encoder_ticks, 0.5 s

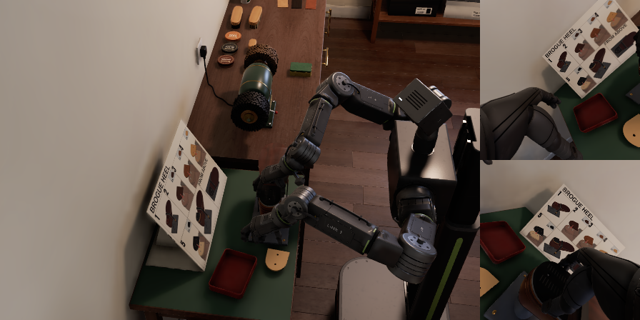R joints 123 -5 -102 80 88 -78 86, 504 143 190, 0 0 -100, 100 0 0, 61, tips 13 4 105, 19 77 107, 4 77 105, -8 34 51, -17 33 46. L joints -14 118 31 102 103 -64 27, 502 367 247, 0 0 -100, -100 1 0, 81, tips 13 8 104, 20 -87 105, 5 -87 105, -8 -33 55, -18 -33 50. Torso joints 567. Base. Camera 399 1323 1461, 12 -71 -69, -99 -14 -2
3445,1988,890,2954,3048,1161,3022,61,13,4,105,19,77,107,4,77,105,-8,34,51,-17,33,46,1886,3387,2400,3206,3225,1318,2354,81,13,8,104,20,-87,105,5,-87,105,-8,-33,55,-18,-33,50,567,0,0,2048

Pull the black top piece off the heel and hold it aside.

3455,1988,901,2942,3056,1149,3009,46,19,64,78,18,50,106,4,45,96,-9,34,48,-18,34,43,1888,3386,2399,3208,3224,1317,2355,81,13,8,104,20,-87,105,5,-87,105,-8,-33,55,-18,-32,50,567,0,0,2048
